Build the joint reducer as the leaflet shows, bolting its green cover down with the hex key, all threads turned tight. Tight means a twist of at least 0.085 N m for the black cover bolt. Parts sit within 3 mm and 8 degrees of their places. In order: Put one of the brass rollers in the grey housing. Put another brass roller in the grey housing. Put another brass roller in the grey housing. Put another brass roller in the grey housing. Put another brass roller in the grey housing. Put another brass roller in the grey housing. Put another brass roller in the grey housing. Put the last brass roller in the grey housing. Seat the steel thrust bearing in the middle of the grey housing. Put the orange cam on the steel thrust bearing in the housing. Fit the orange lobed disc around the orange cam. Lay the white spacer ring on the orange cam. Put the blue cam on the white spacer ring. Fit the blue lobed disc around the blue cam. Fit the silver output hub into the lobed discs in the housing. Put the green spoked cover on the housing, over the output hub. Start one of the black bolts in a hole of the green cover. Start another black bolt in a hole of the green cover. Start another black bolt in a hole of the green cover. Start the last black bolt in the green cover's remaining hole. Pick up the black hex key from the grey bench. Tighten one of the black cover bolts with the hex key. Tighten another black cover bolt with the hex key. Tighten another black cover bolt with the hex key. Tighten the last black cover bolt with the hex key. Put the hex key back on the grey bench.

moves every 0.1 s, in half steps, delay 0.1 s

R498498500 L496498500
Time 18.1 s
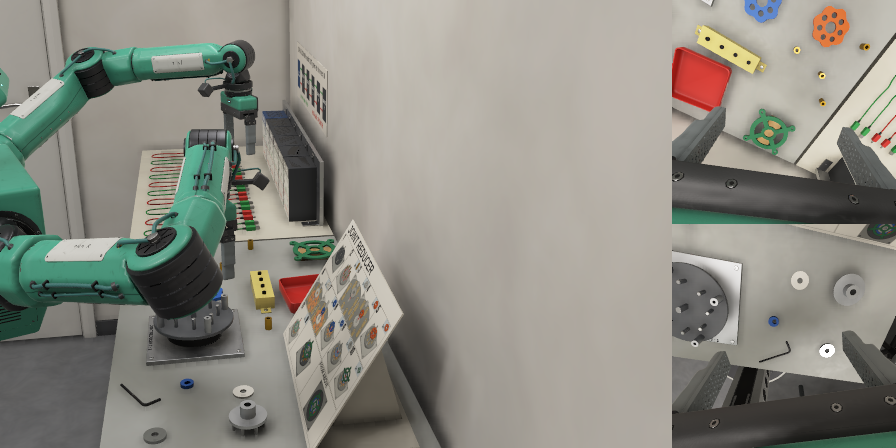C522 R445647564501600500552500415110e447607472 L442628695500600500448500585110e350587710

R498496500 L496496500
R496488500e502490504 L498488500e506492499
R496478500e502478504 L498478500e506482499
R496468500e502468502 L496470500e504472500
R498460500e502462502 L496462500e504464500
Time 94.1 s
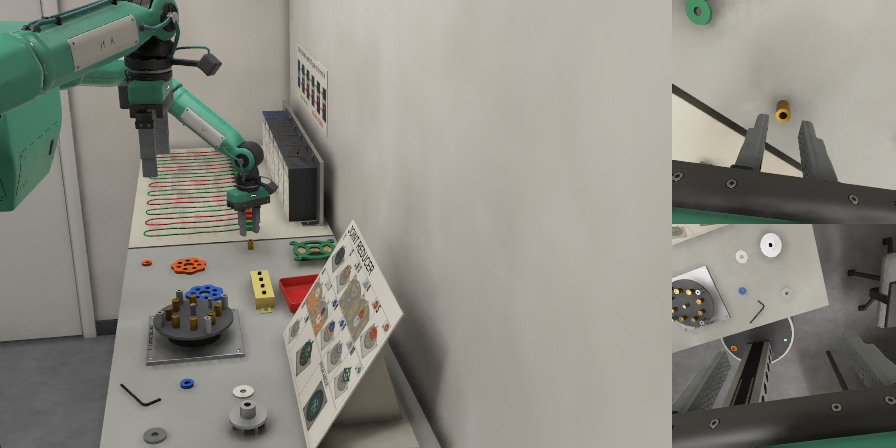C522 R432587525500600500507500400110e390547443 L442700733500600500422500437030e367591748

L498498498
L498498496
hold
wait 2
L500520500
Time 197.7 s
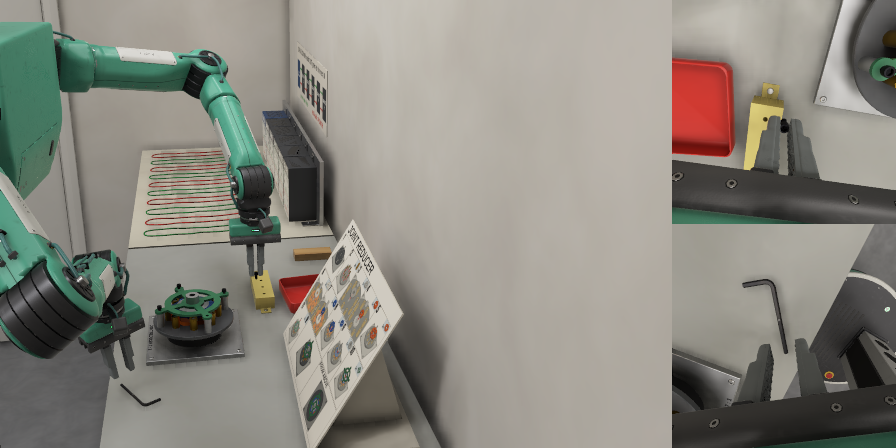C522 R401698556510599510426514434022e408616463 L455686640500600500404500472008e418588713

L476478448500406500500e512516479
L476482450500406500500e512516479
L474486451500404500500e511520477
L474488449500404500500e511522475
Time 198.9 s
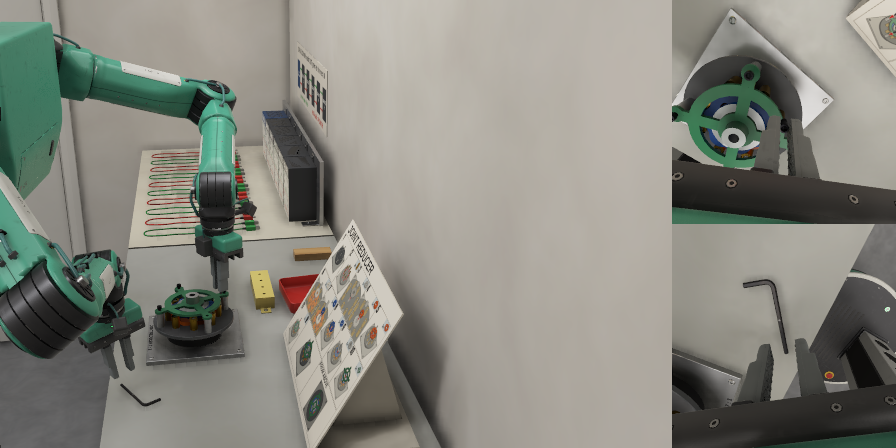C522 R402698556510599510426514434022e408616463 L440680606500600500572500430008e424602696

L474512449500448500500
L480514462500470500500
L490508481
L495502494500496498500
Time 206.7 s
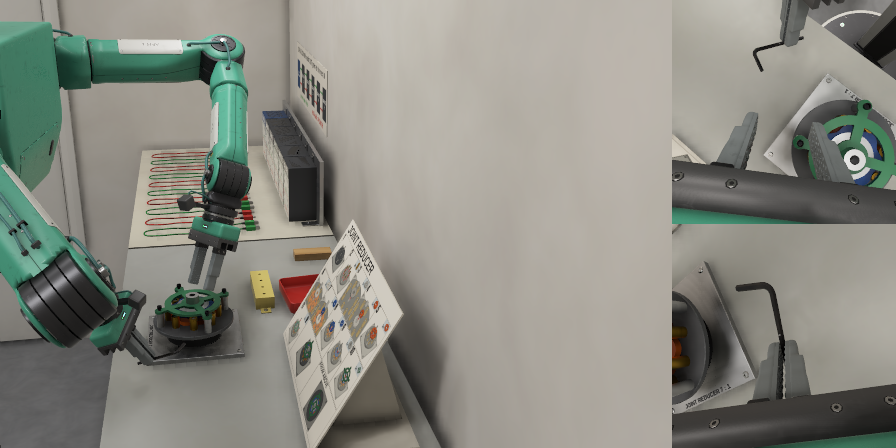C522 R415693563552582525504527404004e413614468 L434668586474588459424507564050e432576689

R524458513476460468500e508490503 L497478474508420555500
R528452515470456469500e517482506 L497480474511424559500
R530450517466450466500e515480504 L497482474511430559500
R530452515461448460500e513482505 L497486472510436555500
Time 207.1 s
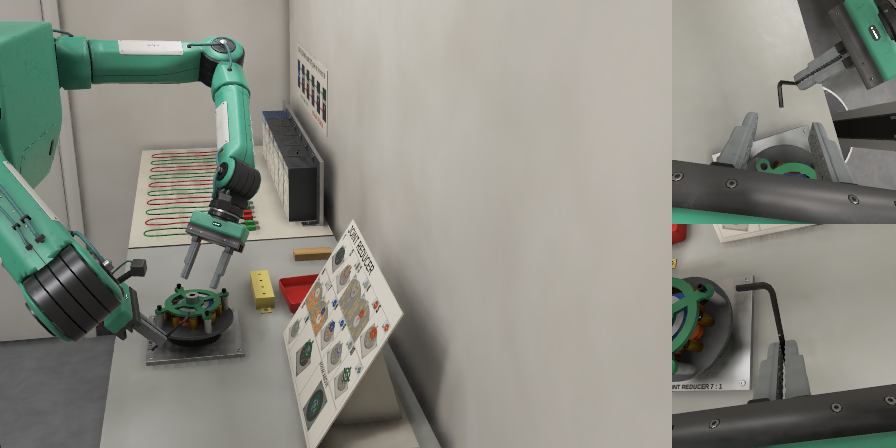C522 R420684566561574528535507406004e415612468 L434664581468579449405473517050e432577689

R523458511464456462500e506492499 L499490472509448545500
R517466510473468473500e502496500 L499496474507468529500
R509478505484482484500e504494500 L498498482504484516500
R504488502
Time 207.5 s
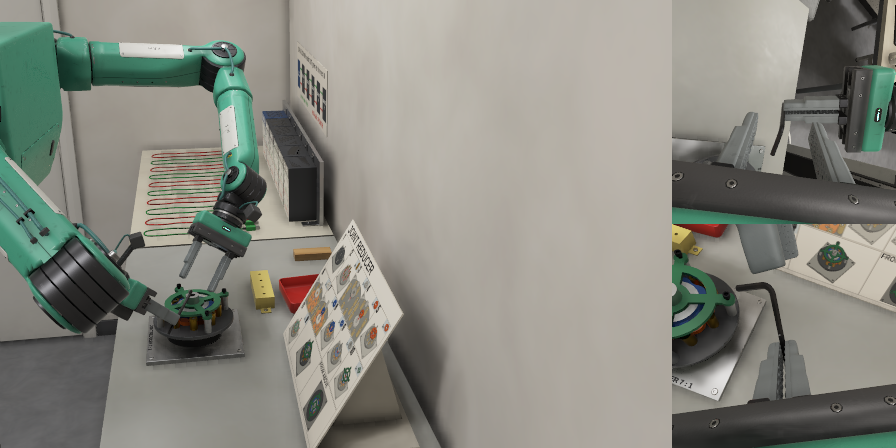C522 R426676568569565531560474424004e417610469 L435662575463572440420443481050e433579687

R498496502
L496498502500500500500
hold
hold
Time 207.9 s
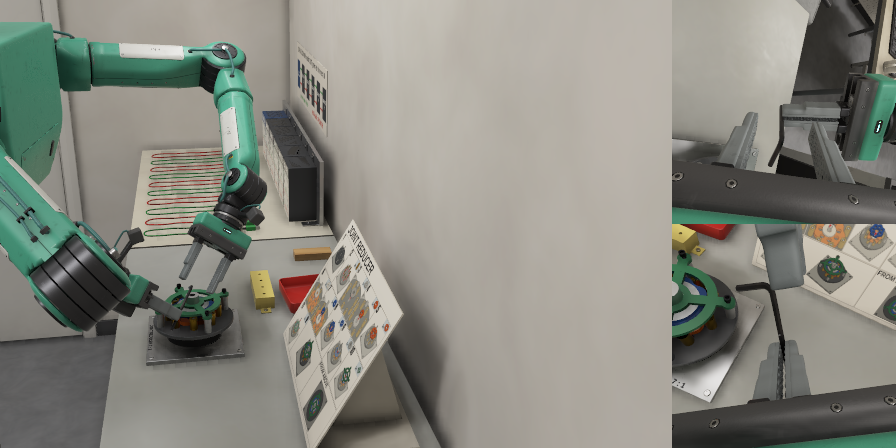C522 R426674568570564532561470427004e417609469 L435662574463571440422441478050e433579686

hold
L494504501498504496476
L490508503495510492500
L487510506493512491500
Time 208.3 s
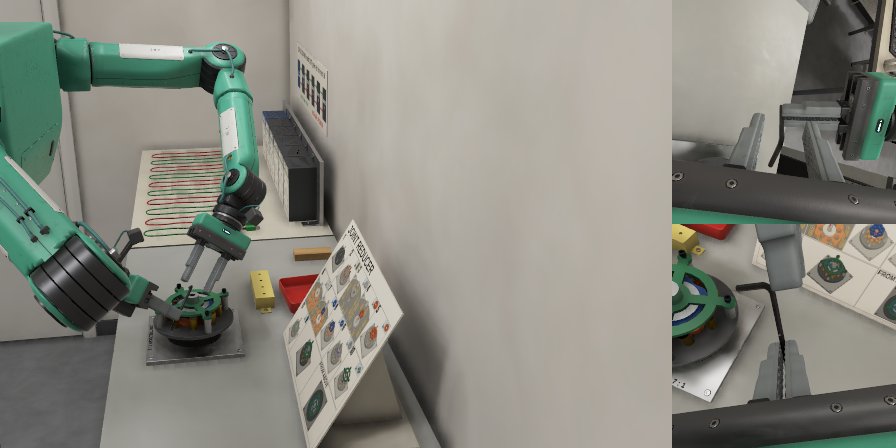C522 R426675568570564532561470427004e417609469 L434663574463571440421442480028e433579686

L487512506493512491500
L484514504493512489500
L484514502493512489500
L483520494495510492500
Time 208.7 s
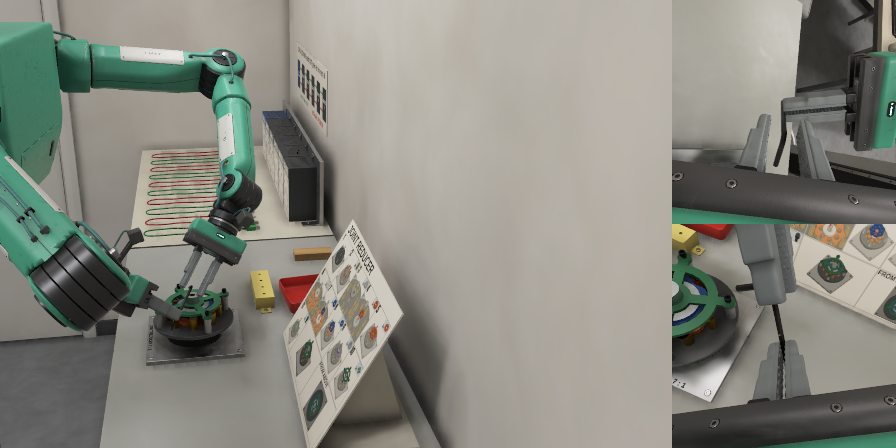C522 R426675568570564532561470427004e417609469 L431666575463571440415448491026e432583687

L482524486497506494500
L482526482
L484522484
L491512489500500500500
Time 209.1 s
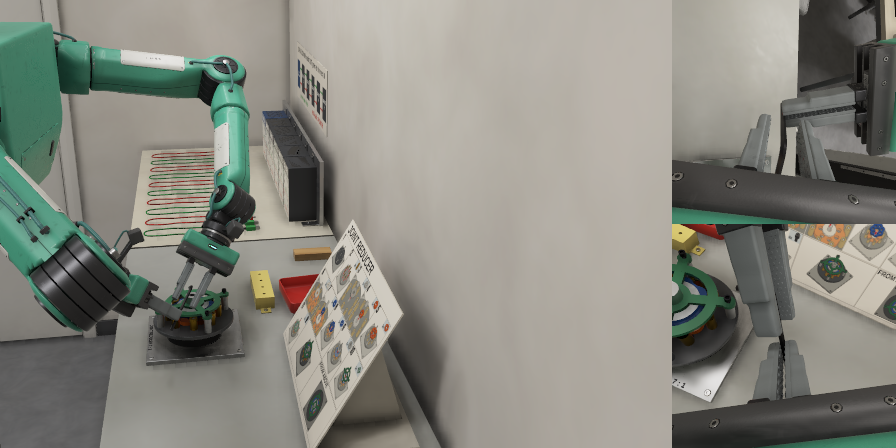C522 R426675568570564532561470427004e417609469 L428671572463571440413450495026e433587685

hold
hold
L496498502500500500474
hold
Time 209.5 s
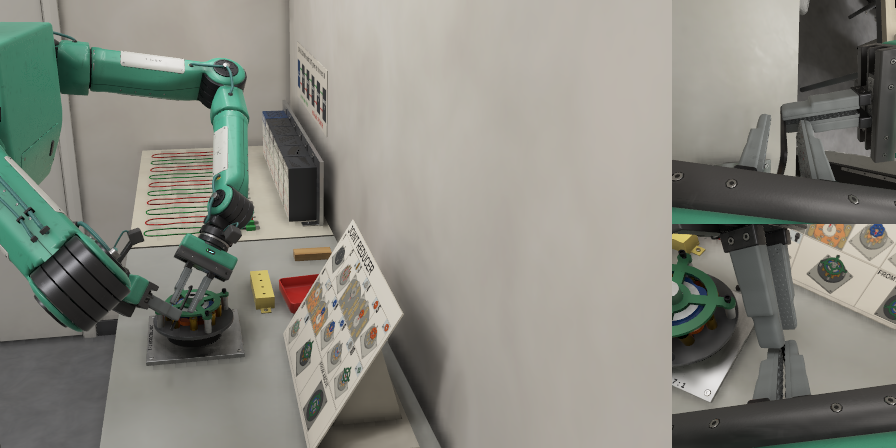C522 R426675568570564532561470427004e417609469 L428672571463571440413450495026e433588683

L498498502
hold
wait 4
L494496503
hold
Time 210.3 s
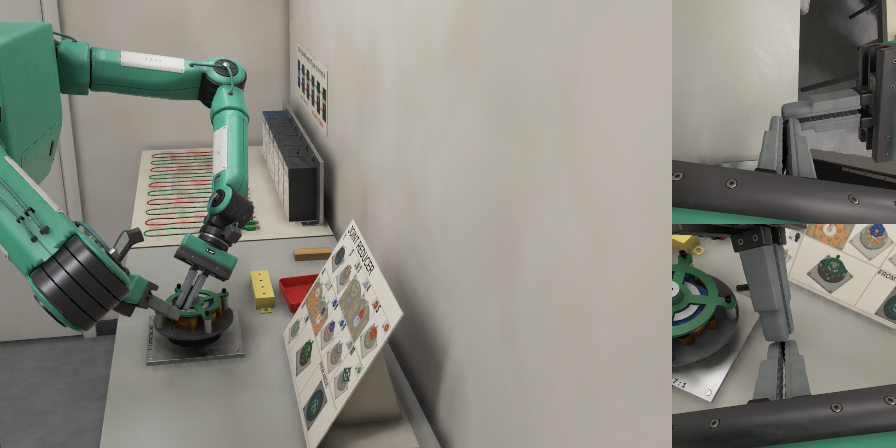C522 R426674568570564532561470427004e417609469 L428672571463571440413450495004e433588683

hold
L496498502
hold
R500500500498500498522
hold
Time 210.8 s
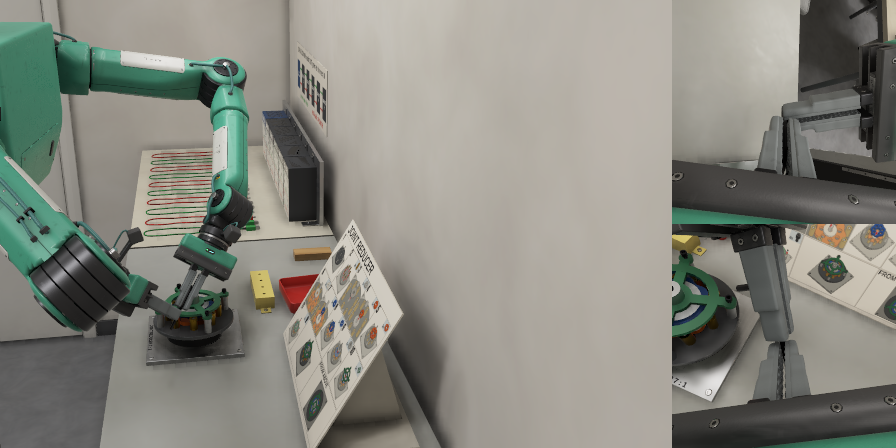C522 R426674568570564532561470427004e417609469 L428672571463571440413450495004e433587683

R500500502500500500500
hold
R494498499
R479494488
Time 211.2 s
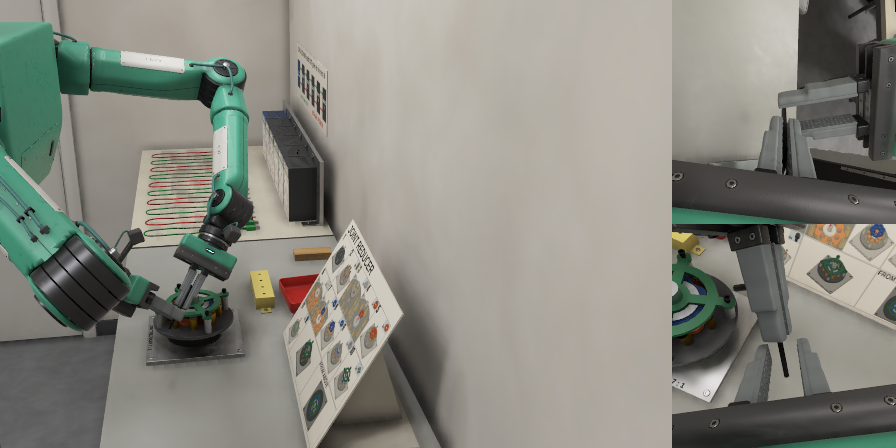C522 R426675568570564532561470427026e417609469 L427672571462571440414450495004e433588684

R467494475498500502500e468504469
R472504469495500511500e464498462
R486516467490500521500e478480468
R492522467487500528500e495464476
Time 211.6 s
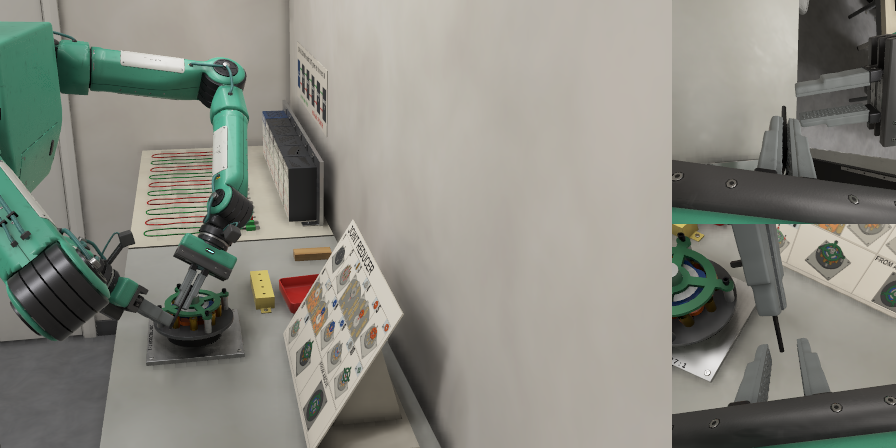C522 R421675563566569530563471428026e412610463 L427672571463571440414450495004e433588684

R492522465485500532500 L498496504
R492522463486500534500 L493488511509492505500
R492520461486500534500 L486478518521478510500
R489520459484500534500 L475478527538458518500
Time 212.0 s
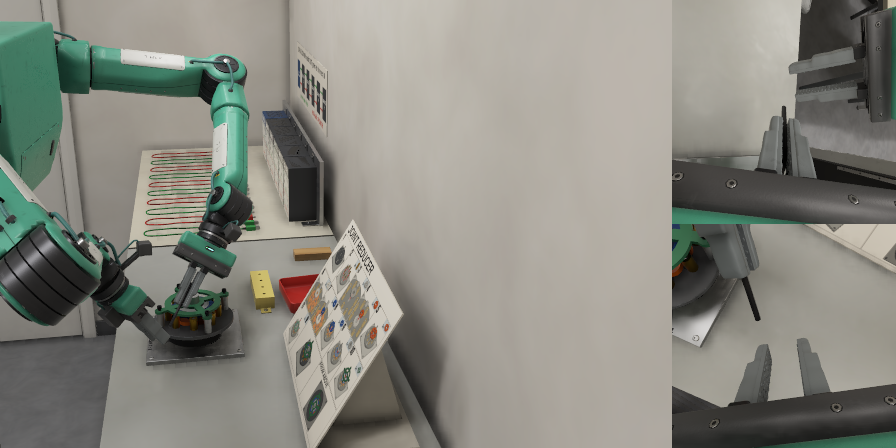C522 R420681554546586521569480431026e411600458 L426670573464573442416447485004e434581683

R491518459484500536500 L468484538553440524500
R492514461484500536500e516452500 L467492544559426528500e505328385
R494512460484500534500e510464499 L471496544559420524500e488336356
R492506469487500526500e499482494 L478498537548430515500
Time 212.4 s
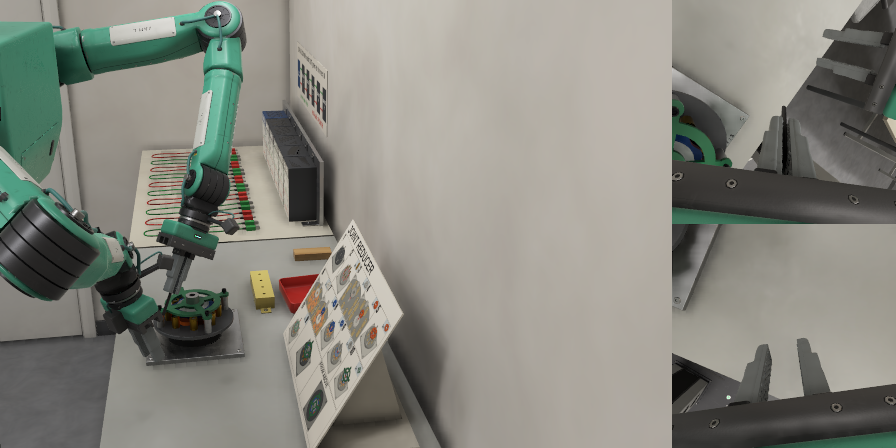C522 R419684546525596512573489432026e412593457 L421668580473586456443449435004e436556669

R491500477490500519500e493494493 L483498528535444508500
R490498483492500515500e498492496 L485498524527454505500e478454432
R490496485493500513500e502486498 L485500524527456505500e485474459
R492496487493500513500 L487500524525456505500e489482471
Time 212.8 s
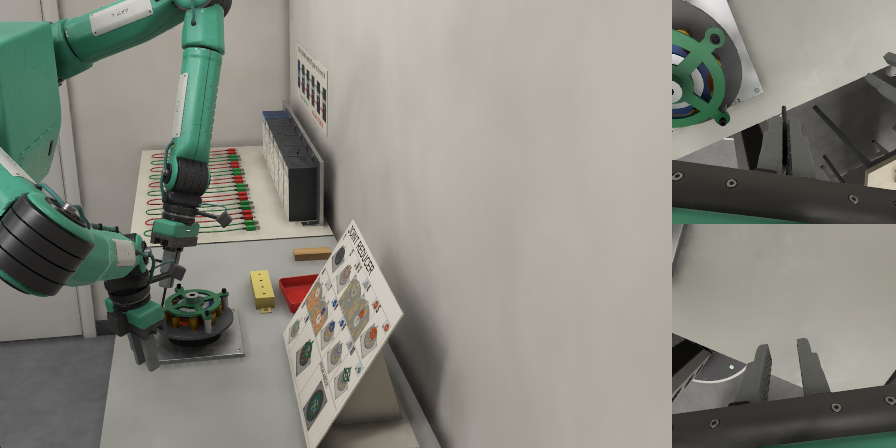C522 R418685541511599505574495433026e411590455 L417668585483594470479467408004e431535645

R495494489495502511500 L486498522522456502500e491488477
R493494489495500511500 L484498520520456500500e491486475
R493494489495500509500 L484498520520454500500e489488471
R493496491497500508500 L482500522522454500500e489492473
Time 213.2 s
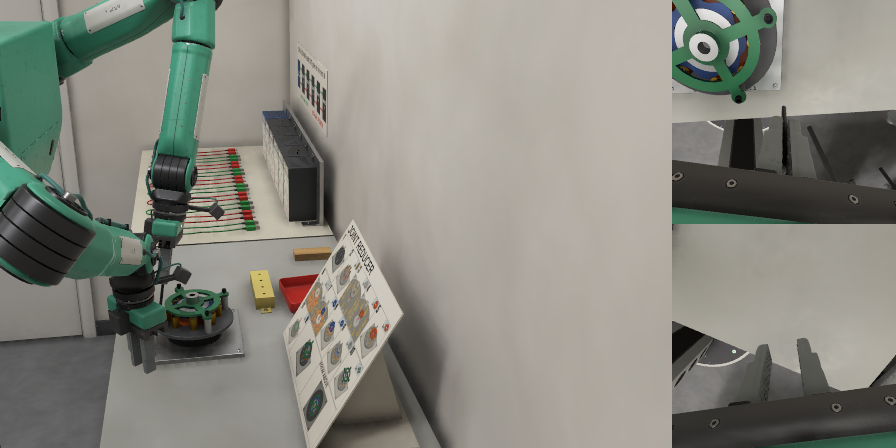C522 R416684537502600501574499433026e412586455 L415668590490598482515484402004e427529636

L479500528524448495500e494496483
L475500533523444493500e504508502
L475500533519446492500e517522524
L475504533515458494500e522532536
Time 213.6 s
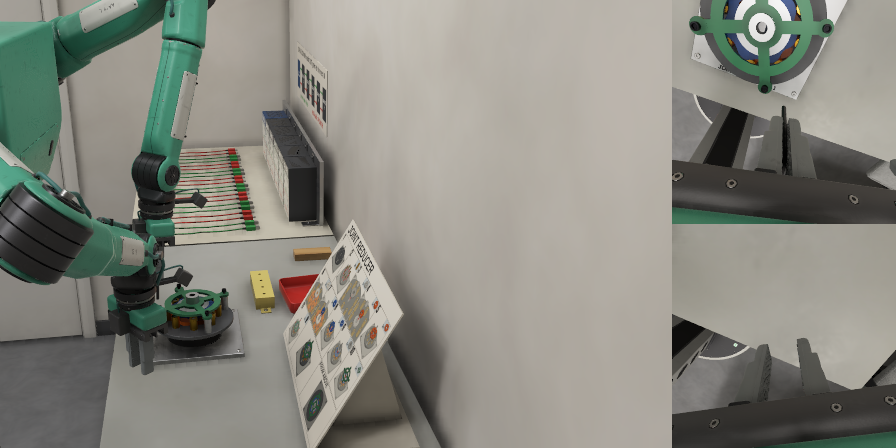C522 R416684537500600500574501433026e412586455 L410668596498600496550498413004e427530635

L481504526509472495500e520530532
L487502513504486498500
hold
L496500500
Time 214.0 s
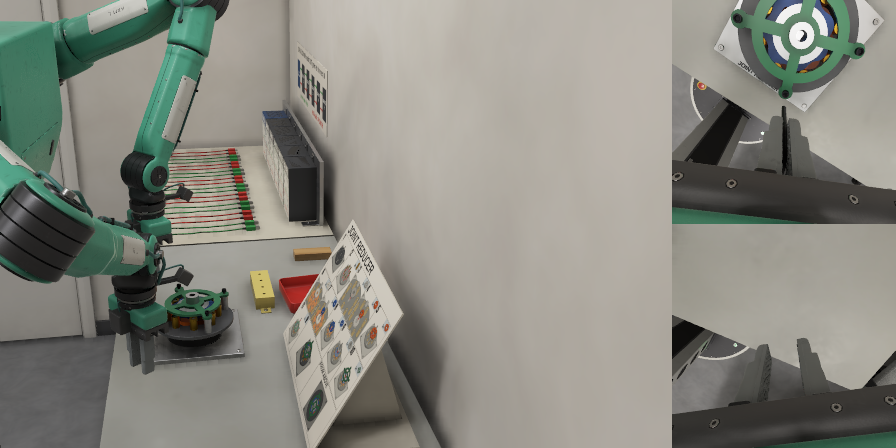C522 R416684537500600500574500433026e412586455 L408669599500600500561500421004e430534640

hold
hold
hold
hold
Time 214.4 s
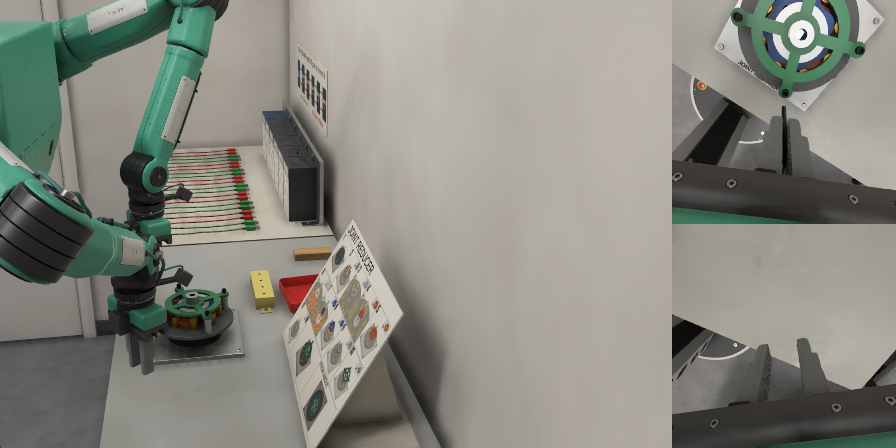C522 R416684537500600500574500433026e412586455 L408669599500600500561500421004e430534640

hold
L496500502
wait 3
L505510508e513522523
L511520511e521542540
